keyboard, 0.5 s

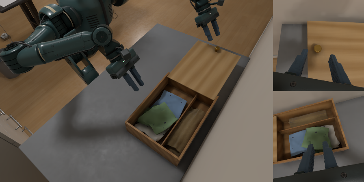R -27 514 404, 49 79 -37, -62 1 -78, 20. L 349 583 752, 42 75 -51, -78 1 -63, 48. Base. Camera 739, -5 80 59, 100 6 0

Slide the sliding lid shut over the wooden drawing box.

L> d8 f24 s15 k1
